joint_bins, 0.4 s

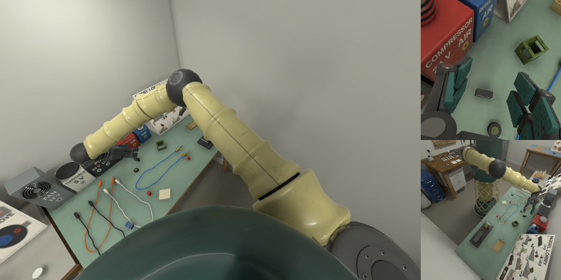R joints 100 -17 62 83 73 88 134, 689 310 862, 56 -34 -75, -51 -86 1, 62. Torso joints 642. Base. Camera 127 -18 1488, 64 -15 -75, -23 -97 0

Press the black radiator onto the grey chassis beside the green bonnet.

122 128 123 128 122 122 128 142 128 128 128 128
